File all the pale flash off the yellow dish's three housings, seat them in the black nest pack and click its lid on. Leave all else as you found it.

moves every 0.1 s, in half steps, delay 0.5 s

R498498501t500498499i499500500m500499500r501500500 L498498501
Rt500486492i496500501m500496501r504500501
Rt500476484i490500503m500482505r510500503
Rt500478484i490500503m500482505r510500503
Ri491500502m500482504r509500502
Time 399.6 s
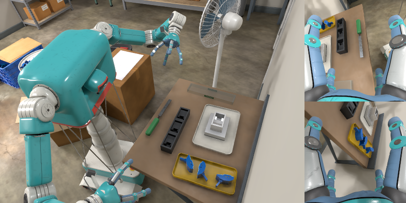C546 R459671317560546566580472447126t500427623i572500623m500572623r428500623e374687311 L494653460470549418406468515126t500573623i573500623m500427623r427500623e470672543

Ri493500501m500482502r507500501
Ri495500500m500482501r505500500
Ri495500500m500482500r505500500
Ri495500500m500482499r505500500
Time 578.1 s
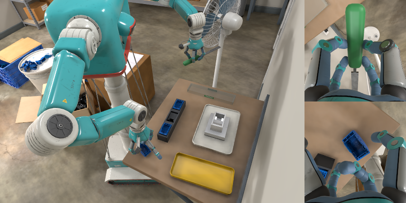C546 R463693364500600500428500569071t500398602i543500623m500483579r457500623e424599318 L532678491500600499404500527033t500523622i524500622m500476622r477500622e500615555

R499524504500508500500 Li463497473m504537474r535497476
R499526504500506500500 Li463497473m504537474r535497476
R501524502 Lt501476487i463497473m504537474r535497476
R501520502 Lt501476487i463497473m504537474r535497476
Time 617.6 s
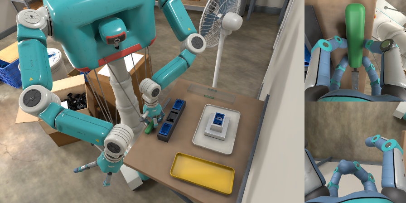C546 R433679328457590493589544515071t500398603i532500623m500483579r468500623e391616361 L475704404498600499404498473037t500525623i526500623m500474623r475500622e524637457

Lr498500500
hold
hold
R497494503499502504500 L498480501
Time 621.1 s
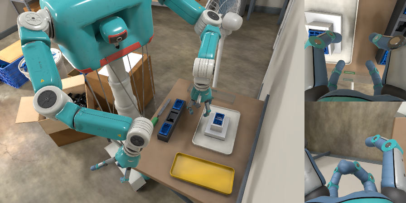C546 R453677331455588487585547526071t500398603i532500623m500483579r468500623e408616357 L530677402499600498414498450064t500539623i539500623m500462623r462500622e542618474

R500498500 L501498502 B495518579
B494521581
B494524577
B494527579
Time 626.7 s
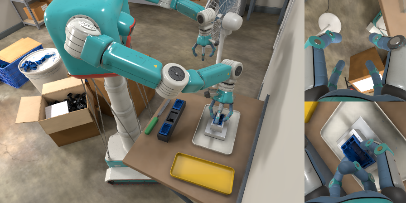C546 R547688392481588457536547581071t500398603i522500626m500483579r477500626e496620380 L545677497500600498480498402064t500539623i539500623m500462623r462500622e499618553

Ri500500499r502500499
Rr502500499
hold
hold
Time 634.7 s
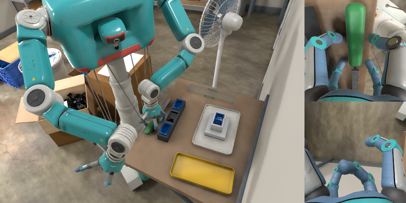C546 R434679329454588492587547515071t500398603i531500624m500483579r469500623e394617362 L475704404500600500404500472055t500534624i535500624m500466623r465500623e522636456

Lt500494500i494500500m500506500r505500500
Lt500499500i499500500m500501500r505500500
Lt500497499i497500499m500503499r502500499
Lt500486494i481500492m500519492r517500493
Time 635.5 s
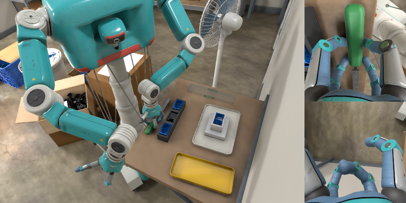C546 R434679329454588492587547515071t500398603i531500624m500483579r469500623e394617362 L475704404500600500404500472037t500525624i526500624m500474624r474500623e522636456

hold
hold
L498476501
L501454502497502499500
L509434501498508501500e524480495
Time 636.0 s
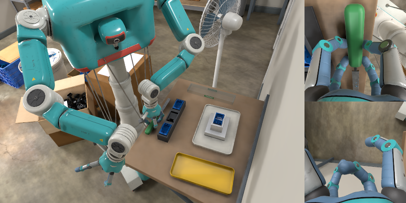C546 R434679329454588492587547515071t500398603i531500624m500483579r469500623e394617362 L475704404500600500404500472032t500522623i524500623m500477623r476500622e522636456

L522424503500518500500e533470496
L551424498500540500500e551454500
L575430496501560502500e566442506
L588444495501570502500e567444514
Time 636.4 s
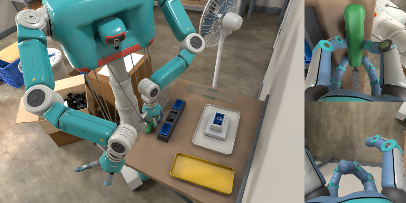C546 R434679329454588492587547515071t500398603i531500624m500483579r469500623e394617362 L475700404500600500404500473032t500522623i524500623m500477623r476500622e524635455

L592456494501574502500
L592470494501574502500
L590482495501574502500
L590494495499574503500
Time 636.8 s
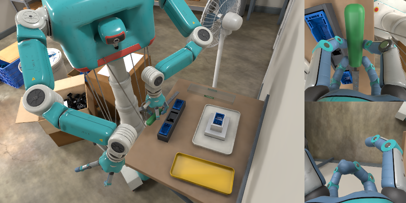C546 R434679329454588492587547515071t500398603i531500624m500483579r469500623e394617362 L485685403499600500400499500032t500522623i524500623m500477623r476500622e534626456

L590506495499574503500
L585516494499570503500
L577522495499562503500
L558520496499548503500
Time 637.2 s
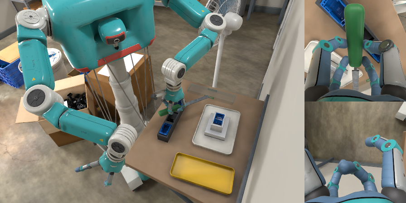C546 R434679329454588492587547515071t500398603i531500624m500483579r469500623e394617362 L502679402497600501411497545032t500522623i524500623m500477623r476500622e544617459

L536514500499534503500
L517504500498518501500
hold
hold
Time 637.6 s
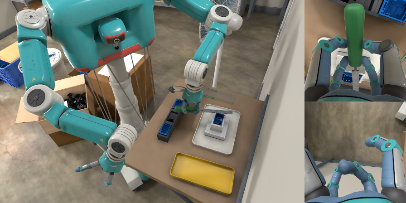C546 R434679329454588492587547515071t500398603i531500624m500483579r469500623e394617362 L521681401495600502446496584032t500522623i524500623m500477623r476500622e550612464

L499496503
hold
L501500504500502500500
L501504504502502499500
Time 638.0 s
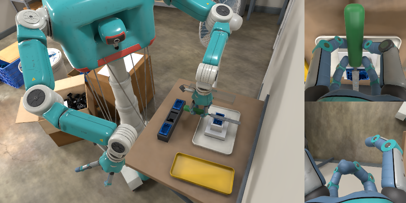C546 R434679329454588492587547515071t500398603i531500624m500483579r469500623e394617362 L528684400494600502464496593032t500522623i524500623m500477623r476500622e552611465

L501504504
L501502502
L501502502
L498502501
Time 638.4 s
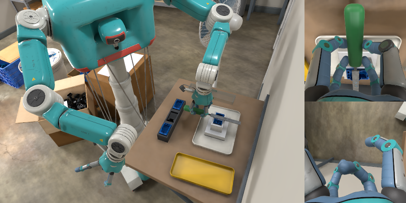C546 R434679329454588492587547515071t500398603i531500624m500483579r469500623e394617362 L528684400494600502464496593032t500522623i524500623m500477623r476500622e552611466

L498502501
L498502501
L499496503
hold
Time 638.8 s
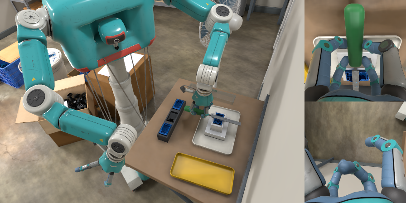C546 R434679329454588492587547515071t500398603i531500624m500483579r469500623e394617362 L528686401494600503465495594032t500522623i524500623m500477623r476500622e551612465

hold
Lm501539472r537500475
Lm501539472
Lm501539472
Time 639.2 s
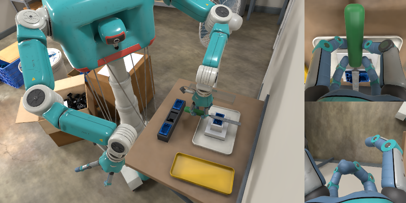C546 R434679329454588492587547515071t500398603i531500624m500483579r469500623e394617362 L528686401495600503465495593032t500522623i524500623m500477623r476500622e551612465

Lm501539472
L498498501m501539472
L498498501501502502500m501539472
L498500501m501539472
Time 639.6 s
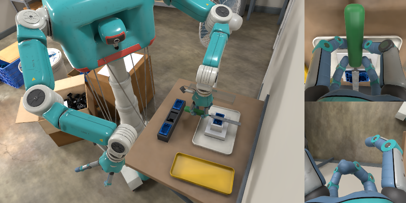C546 R434679329454588492587547515071t500398603i531500624m500483579r469500623e394617362 L528686401494600503465495594032t500522623i524500623m500477623r476500622e551612465

L498502501499502503500m502539472
L499496503500500500500m502539472
Lm502539472
Lm502539472
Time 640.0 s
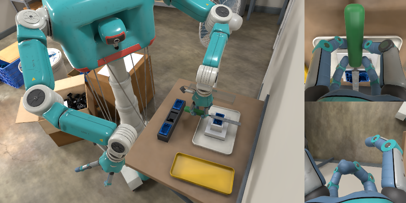C546 R434679329454588492587547515071t500398603i531500624m500483579r469500623e394617362 L528686401494600503465495594032t500522623i524500623m500477623r476500622e551612465

Lm502539472
Lm502539472
Lm502539472
Lm502539472
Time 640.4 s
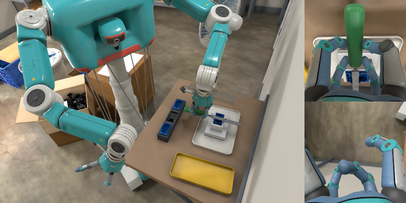C546 R434679329454588492587547515071t500398603i531500624m500483579r469500623e394617362 L528686401494600503466495594032t500522623i524500623m500477623r476500622e551612465

L498498501499502503500m502539472
L498500501m502539472
L498500501498500501500m502539472
L499496503500500500500m502539472
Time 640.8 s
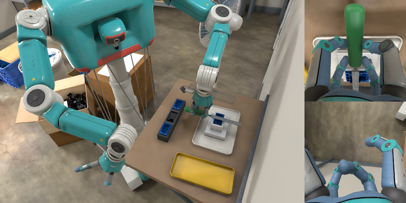C546 R434679329454588492587547515071t500398603i531500624m500483579r469500623e394617362 L528686401494600503465495594032t500522623i524500623m500477623r476500622e551612465

Lm502539472
Lm502539472
Lm502539472
Lm502539472
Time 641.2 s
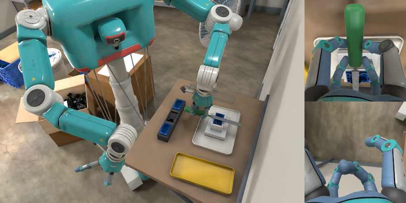C546 R434679329454588492587547515071t500398603i531500624m500483579r469500623e394617362 L528686400493600503466495594032t500522623i524500623m500477623r476500622e551612465

Lt500472483m502539472
Lm502539472
L482502504499500498500m502539472
L457508510496500495500m502539472
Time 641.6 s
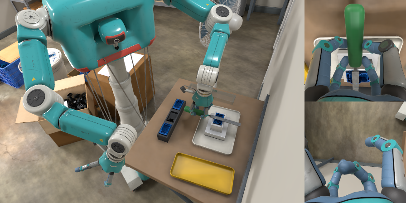C546 R434679329454588492587547515071t500398603i531500624m500483579r469500623e394617362 L528686401493600503466495594032t500522623i524500623m500477623r476500622e551612465

L437514515495500491500m502539472
L431518515494500489500m502539472
L457514505497500491500i461500471m502539472
L498506490498498494500m502539472
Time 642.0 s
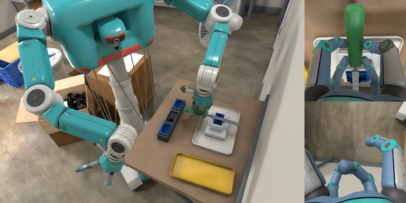C546 R434679329454588492587547515071t500398603i531500624m500483579r469500623e394617362 L528686401493600503466495594032t500522623i524500623m500477623r476500622e551612465

L528498479m502539472
L538496475m502539472
L519498487m502539472
L487502505m502539472
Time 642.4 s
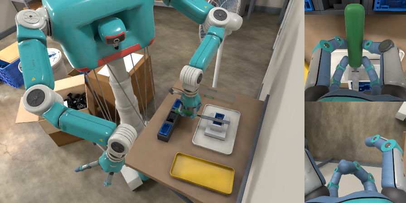C546 R434679329454588492587547515071t500398603i531500624m500483579r469500623e394617362 L516689402502600498466502594032t500522623i524500623m500477623r476500622e548615463

L464504518m502539472
L457502522501500504500m502539472
L479500512m502539472
L511498496501500502500m502539472
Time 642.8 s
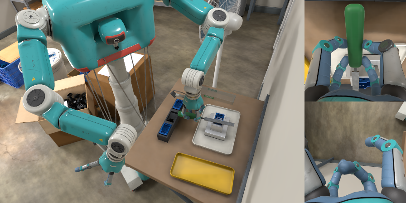C546 R434679329454588492587547515071t500398603i531500624m500483579r469500623e394617362 L521689398504600498465503594032t500522623i524500623m500477623r476500622e548614462

L535496485500500500500m502539472
L540496481m502539472
L520496491m502539472
L486498507m502539471
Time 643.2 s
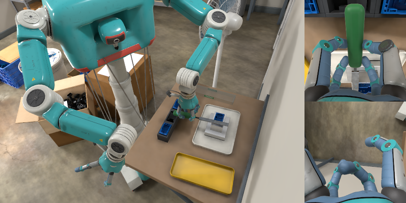C546 R434679329454588492587547515071t500398603i531500624m500483579r469500623e394617362 L515690401502600498466503594032t500522623i524500623m500477623r476500622e547615462

L464502518m502539471
L458502520501498502500m503539471
L478500510m503539472
L511498496m503539472
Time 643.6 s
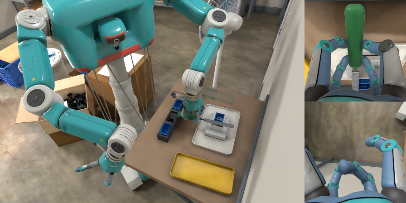C546 R434679328454588492587547515071t500398603i531500624m500483579r469500623e394617362 L521690398503600498466503594032t500522623i524500623m500477623r476500622e547614461

L535496485500500500500m503539472
L542494482m503539472
L521496492m503539471
L488498507m503539471
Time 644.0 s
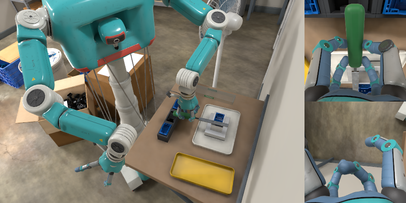C546 R434679329454588492587547515071t500398603i531500624m500483579r469500623e394617362 L515691400503600498466503594032t500522623i524500623m500477623r476500622e547615461

L462502518m503539471
L456502520501500502500m503539472
L478500510m503539472
L511498496m503539472
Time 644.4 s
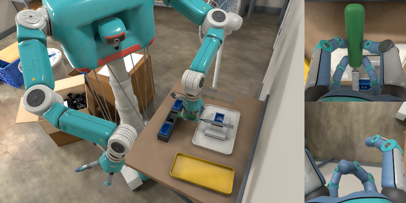C546 R434679328454588492587547515071t500398603i531500624m500483579r469500623e394617362 L521690397503600498466503594032t500522623i524500623m500477623r476500622e547614461

L533496486m503539472
L541494483500498500500m503539472
L521496494m503539472
L488498509501500502500m503539472
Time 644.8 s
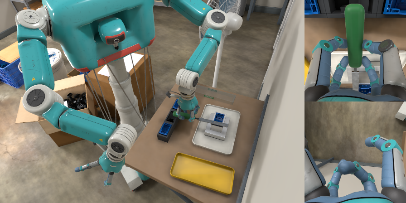C546 R434679329454588492587547515071t500398603i531500624m500483579r469500623e394617362 L514691400503600498466503594032t500522623i524500623m500477623r476500622e546615461

L465500519m503539471
L458500524m503539472
L480498514m503539472
L514496497m503539472e502504506
